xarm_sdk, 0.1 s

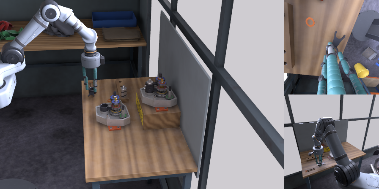R 553 163 51, 0 0 -100, -54 -84 0, 42. Base. Camera 519 -1633 1020, 15 86 -49, 99 -16 2
arm.set_servo_cartesian([552.7, 162.7, 51.0, 179.9, -0.2, -32.8])
arm.set_gripper_position(282)
base.move(0.0, 0.0, 0.0)

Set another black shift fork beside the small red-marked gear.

arm.set_servo_cartesian([553.5, 147.7, 94.0, 179.9, -0.2, -26.3])
arm.set_gripper_position(223)
